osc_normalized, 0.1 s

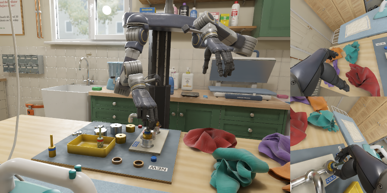R 528 -271 105, 0 0 -100, 98 20 0, 25, tips 15 27 124, 24 67 125, 6 67 125, -10 40 66, -22 40 59. L 546 -16 310, 0 0 -100, -100 0 0, 96, tips 15 12 123, 21 -106 124, 4 -106 125, -13 -107 122, -28 -104 102. Base. Camera 1223 -492 352, -94 28 -18, 28 96 3

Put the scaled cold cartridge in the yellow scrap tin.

[0.002, 0.000, -0.037, 0.000, 0.000, 0.000, 0.64, 0.000, 0.008, 0.000, 0.000, -0.007, 0.000, 0.000, -0.009, 0.000, 0.000, 0.000, 0.000, 0.000, 0.000, 0.000, 0.000, 0.000, 0.000, 0.000, 0.000, 0.000, -1.00, 0.000, 0.000, 0.000, 0.000, 0.000, 0.000, 0.000, 0.000, 0.000, 0.000, 0.000, 0.000, 0.000, 0.000, 0.000, 0.000, 0.000, 0.000]
